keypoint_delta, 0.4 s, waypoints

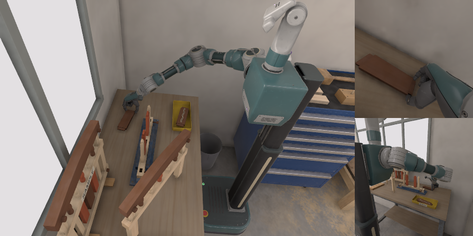R -193 935 996, -2 100 -8, -98 0 21, 29, tips 14 17 124, 15 78 125, 6 44 74, -10 40 66, -21 39 60. Base. Camera 951, 6 70 71, 100 -9 0

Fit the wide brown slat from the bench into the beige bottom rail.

R500500500480500504520500496t501510499i501489499m500500498r500500498l500500498 B500500500
